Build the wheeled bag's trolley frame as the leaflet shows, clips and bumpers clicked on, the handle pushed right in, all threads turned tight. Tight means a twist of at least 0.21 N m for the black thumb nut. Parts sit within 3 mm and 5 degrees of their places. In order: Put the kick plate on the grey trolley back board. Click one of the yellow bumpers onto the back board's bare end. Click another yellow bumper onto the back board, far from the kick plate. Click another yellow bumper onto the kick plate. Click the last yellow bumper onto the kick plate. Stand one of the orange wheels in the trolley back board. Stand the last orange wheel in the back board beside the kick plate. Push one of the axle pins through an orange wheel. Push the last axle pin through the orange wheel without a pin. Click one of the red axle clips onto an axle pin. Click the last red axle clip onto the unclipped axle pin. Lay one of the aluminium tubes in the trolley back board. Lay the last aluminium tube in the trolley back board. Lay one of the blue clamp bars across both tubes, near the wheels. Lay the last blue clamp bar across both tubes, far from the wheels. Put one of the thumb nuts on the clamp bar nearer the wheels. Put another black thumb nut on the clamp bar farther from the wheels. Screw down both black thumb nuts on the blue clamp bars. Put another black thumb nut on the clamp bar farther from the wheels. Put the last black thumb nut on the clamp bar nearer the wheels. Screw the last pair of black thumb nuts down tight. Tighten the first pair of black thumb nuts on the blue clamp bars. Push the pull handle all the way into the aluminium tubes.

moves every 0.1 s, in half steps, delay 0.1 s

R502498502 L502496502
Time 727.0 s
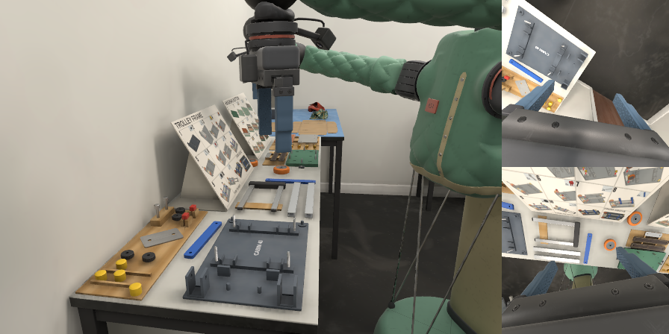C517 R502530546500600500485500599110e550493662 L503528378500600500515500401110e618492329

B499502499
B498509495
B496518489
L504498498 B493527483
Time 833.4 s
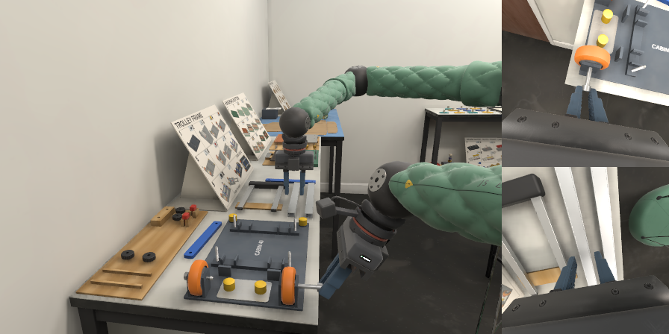C517 R526596498500600500598500481034e602519597 L524596381452587510519500598014e593516261

L498496502
L498492502
L496496502
L496500502
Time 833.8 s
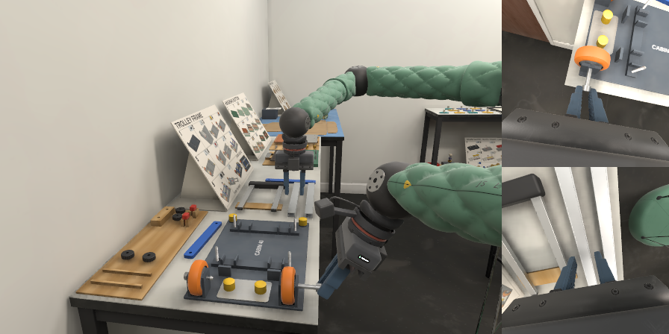C517 R526597498500600500598500481034e602519597 L523596381453588510520500598014e593516261

L498498502
L498492502
L498494502
L498498502
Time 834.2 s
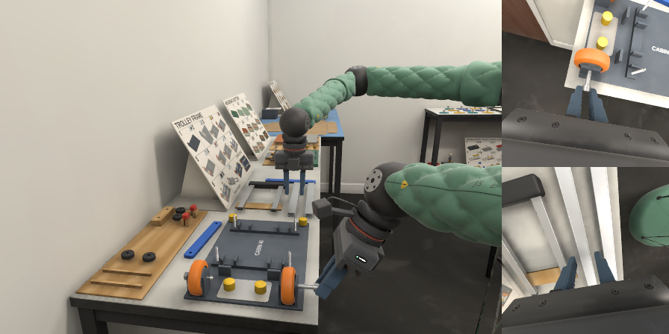C517 R526597498500600500598500481034e602519597 L522596381453587510520500598014e592516262

hold
hold
hold
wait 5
L498498502
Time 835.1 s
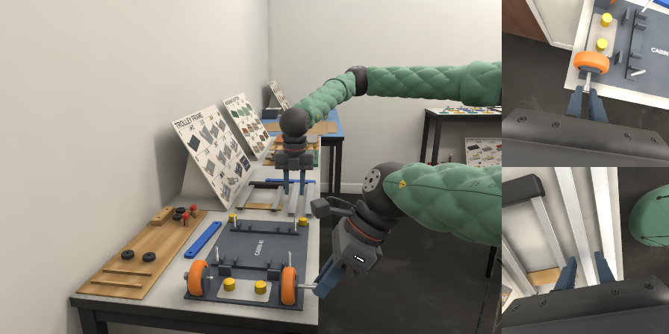C517 R526597498500600500598500481034e602519597 L521596381452587510520500598014e592516262

L492498504
L488498505
L486498505
hold
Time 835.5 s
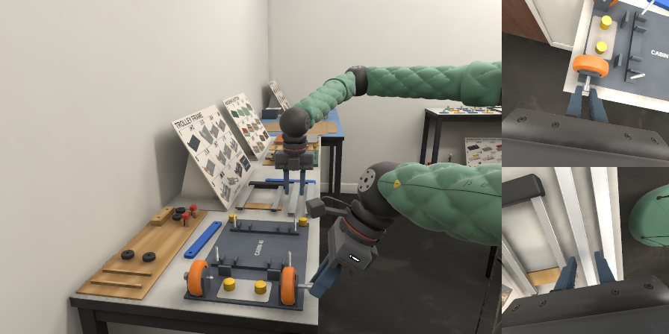C517 R526597498500600500598500481034e602519597 L519596382452587510520500598014e590516263

L498496502
hold
hold
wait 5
L496498502
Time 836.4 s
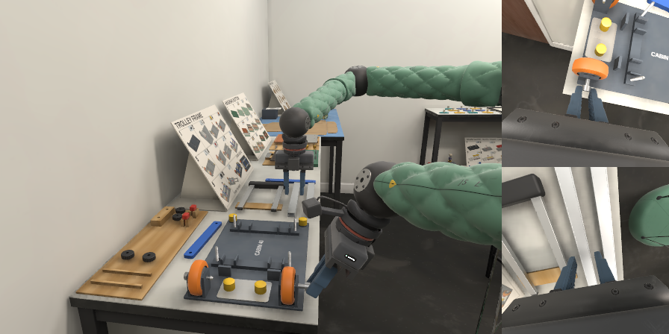C517 R526596498500600500598500481034e602519597 L518596382453588510520500598014e590516263

L490498504
L488498505
L490498504
L494498504
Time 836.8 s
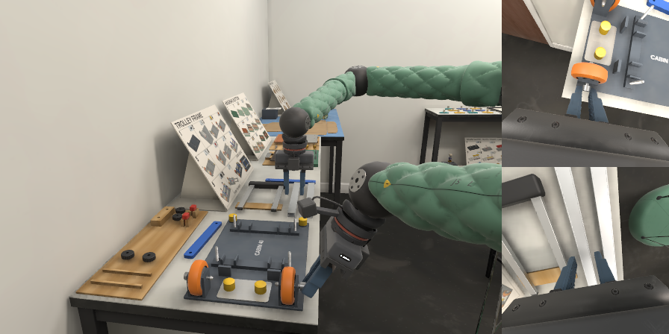C517 R526596498500600500598500481034e602519597 L516596382452587510520500598014e589516264

L496498504
hold
hold
hold
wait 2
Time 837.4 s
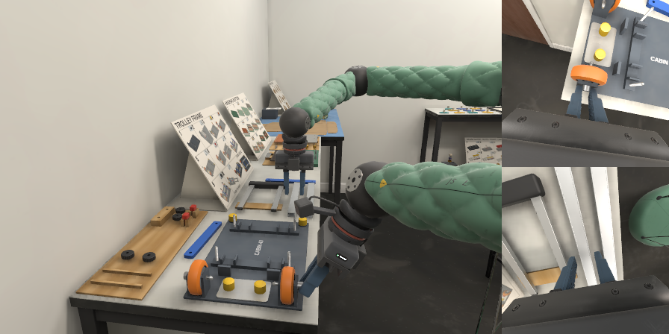C517 R526597498500600500598500481034e602519597 L515596383452587510520500598014e588515264

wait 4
L502498502500500500512
hold
hold
hold
L502494500
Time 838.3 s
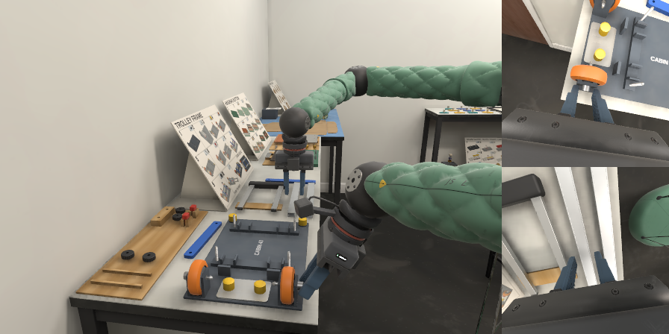C517 R526597498500600500598500481034e602519597 L515596383452587510520500598026e588515265

L506474500
L512448499500500500505e504480498
L505424520500500502500
L490412546500502504500
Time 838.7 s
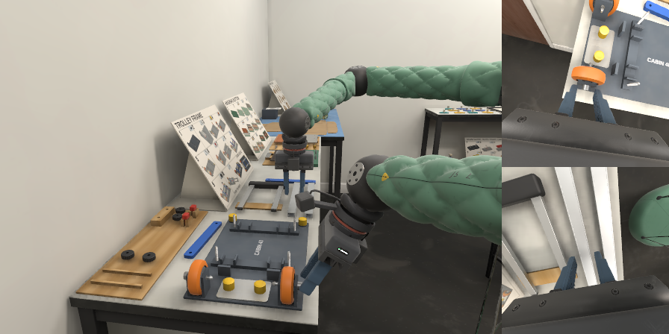C517 R526597498500600500598500481034e602519597 L516592382453587510519500598031e589514264

L463434578500500504500
L440466599500500504500e398468589
L429492611500500504500e389474605
L425496615500500506500e391482615
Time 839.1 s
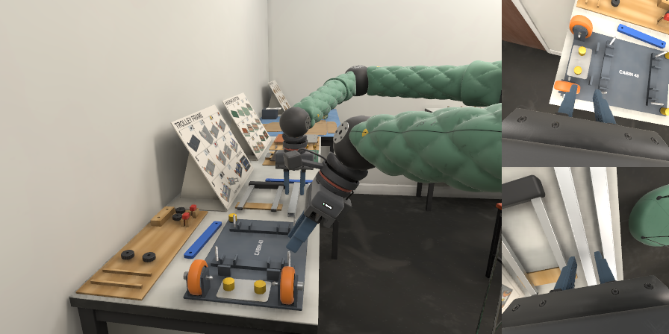C517 R526597499500600500598500481034e602519597 L507579399450586510520500598031e571506279

L427496611502500506500e403488614
L429494609502500506500e413496610
L427492611502500506500e417498618
L425494613500500506500
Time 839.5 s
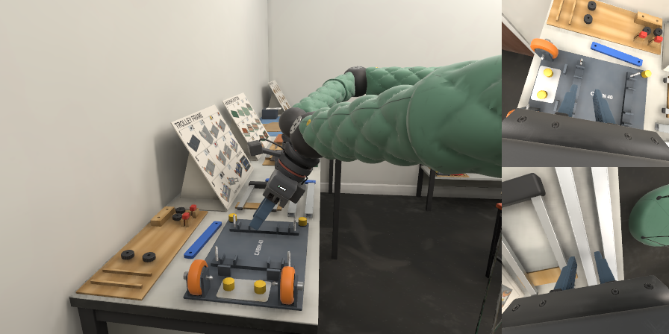C517 R526597498500600500598500481034e602519597 L493579419448585511520500598031e558503295

L423498616500500506500
L425498613502500506500
L427496609502500508500
L427494609502500508500e451512622
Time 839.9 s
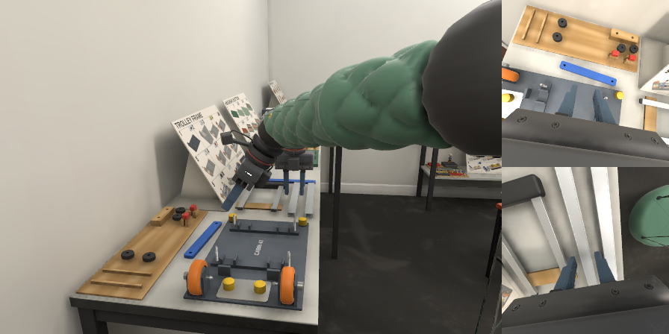C517 R526597499500600500598500481034e602519597 L477579443445583511520500598031e544503319

L425494611e456514628
L425496609502500506500e462518630
L432512599502500506500
L440530589500500506500
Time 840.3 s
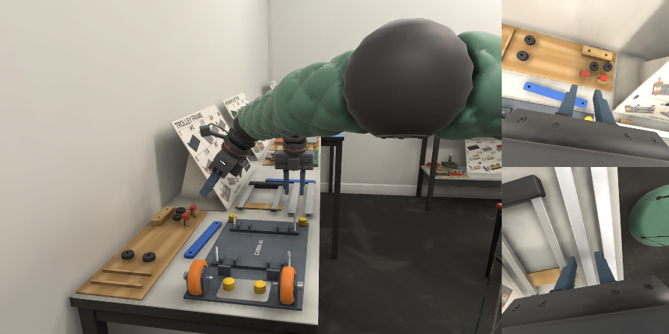C517 R526597499500600500598500481034e602519597 L461579466442581511519500598031e535504343

L460542554
L481546525502500504500
L496530498
L502512494
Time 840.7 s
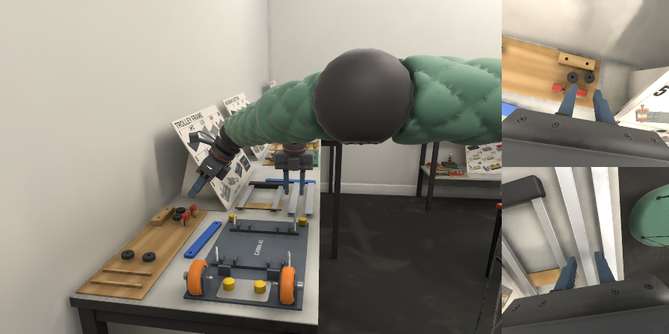C517 R526597499500600500598500481034e602519597 L452587479440579511519500598031e532510358

L502500496
hold
hold
hold
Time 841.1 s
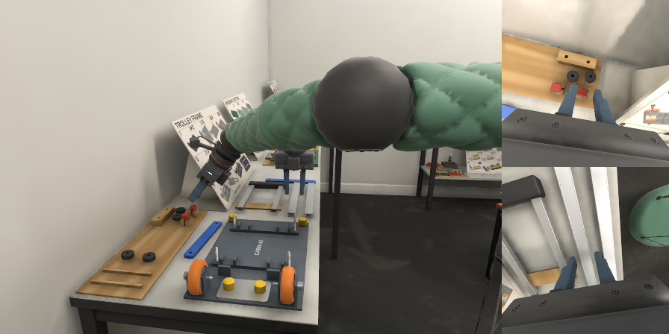C517 R526596499500600500598500481034e602519598 L452589479440579512519500598031e531512358

hold
hold
L502496496
L502496494
L502498494
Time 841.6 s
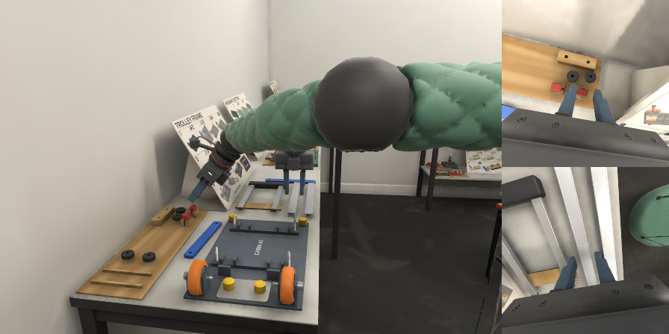C517 R526597499500600500598500481034e602519597 L452589479440579512519500598031e532512358

hold
hold
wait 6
L500508496500502500500
L500518496
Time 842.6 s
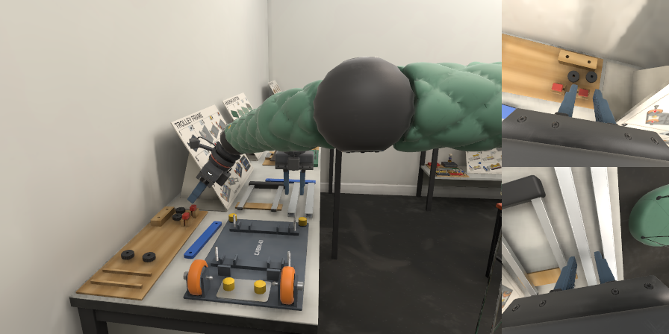C517 R526597499500600500598500481034e602519597 L452589478440579512519500598031e532512358

L500526496
L502522498
L502516498
L502508498500500500469
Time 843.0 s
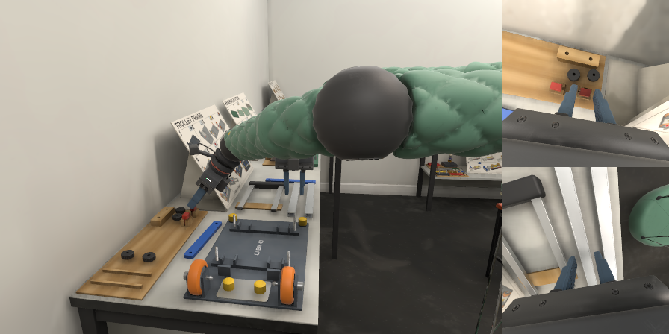C517 R526597499500600500598500481034e602519597 L452594478440579512520500598031e531515358

L502502498
hold
hold
hold
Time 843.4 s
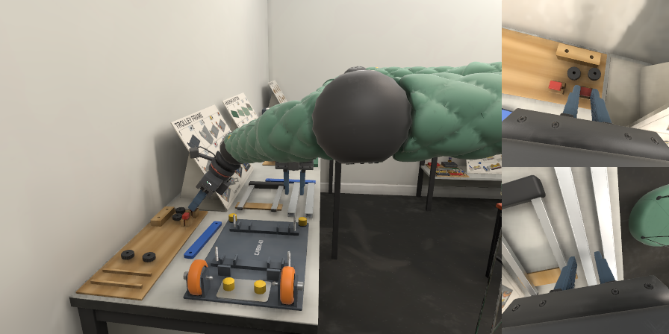C517 R526597499500600500598500481034e602519597 L452596478440579512520500598019e531516358

hold
L502494498
L502478498
L502456498e500482508
L504430494
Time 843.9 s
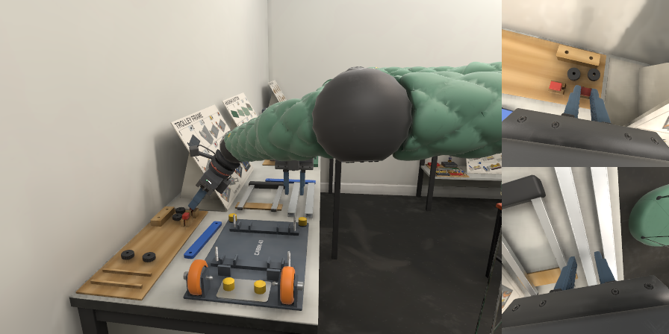C517 R526597499500600500598500481034e602519597 L452593478440579512520500598019e531515358

L505416484
L514422451
L520438415
L525464385e524486401
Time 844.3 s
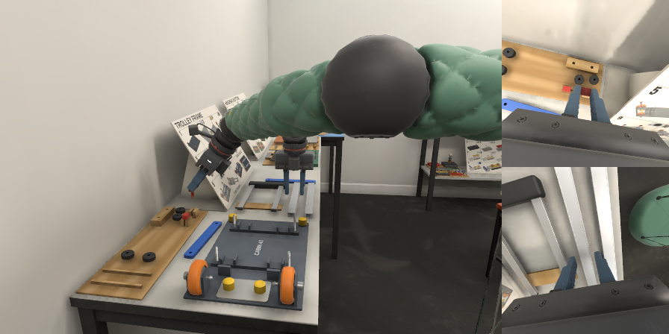C517 R526597499500600500598500481034e602519597 L454578472440579512520500598019e533507352

L529484375e528494399
L530496373e533500394
L531498375
L530500373
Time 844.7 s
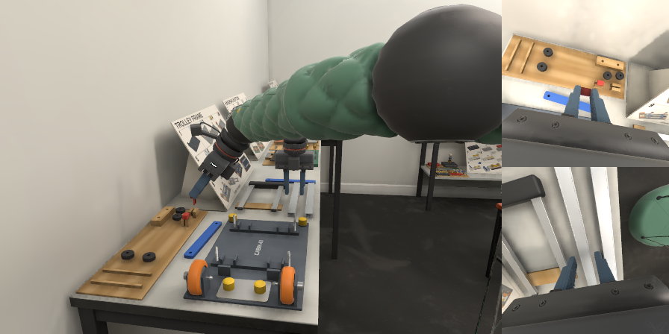C517 R526596499500600500598500481034e602519598 L459575447440579513520500598019e540503329

L531500375
L530500373e554508400
L531498375
L531496377
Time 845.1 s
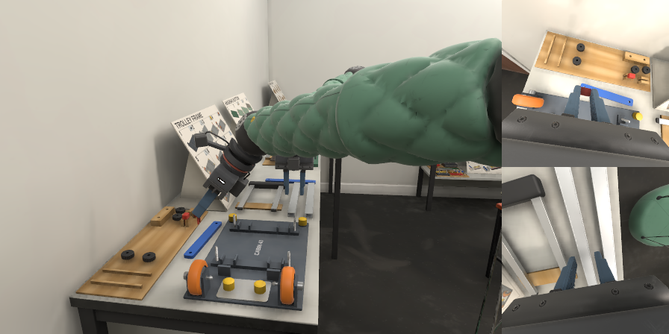C517 R526597499500600500598500481034e602519598 L465576421440579513520500598019e551504305

L531500377
L529510389
L524522403e551516440
L515532441
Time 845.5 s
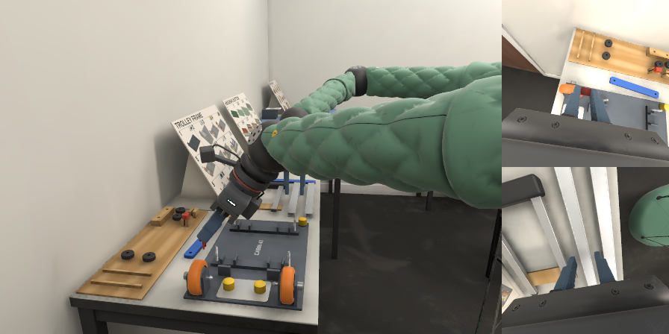C517 R526596498500600500598500481034e602519597 L472578394440579513520500598019e569507281

L507534476
L504526496
L502508500
hold
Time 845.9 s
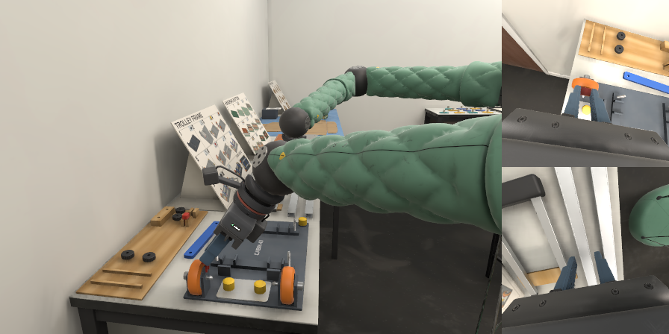C517 R526597499500600500598500481034e602519597 L472584391440579512520500598019e571509279

L504496502
hold
hold
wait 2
L502496504
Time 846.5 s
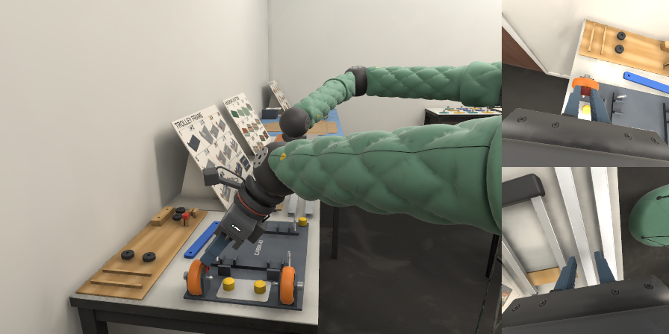C517 R526597498500600500598500481034e602519597 L473584391440579512520500598019e571509279

L502496506
L502496506
hold
hold
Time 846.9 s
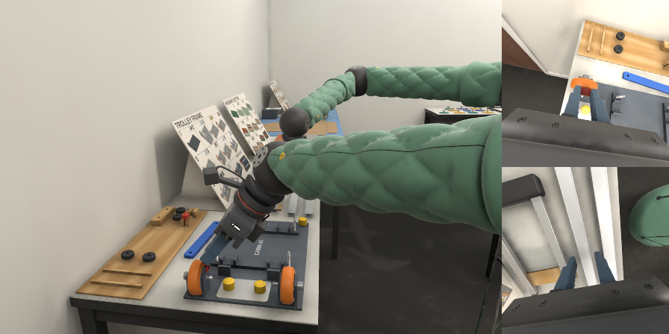C517 R526597498500600500598500481034e602519597 L472584391440579512520500598019e570509280

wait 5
L504498502
L504500500
L504502500
L502502500
L502508502
